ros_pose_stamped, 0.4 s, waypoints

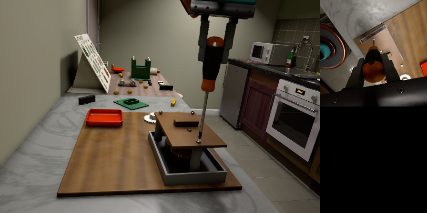R 684 58 296, 0 1 -100, 100 -7 0, 33. Camera 775 509 334, 0 -95 -32, -100 -4 9
pose: {position: {x: 0.6839, y: 0.0584, z: 0.2961}, orientation: {x: -0.731, y: -0.683, z: -0.004, w: 0.005}}
gripper: {position: 0.0331}

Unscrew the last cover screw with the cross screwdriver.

pose: {position: {x: 0.6839, y: 0.0584, z: 0.2941}, orientation: {x: -0.731, y: -0.682, z: -0.003, w: 0.006}}
gripper: {position: 0.0237}
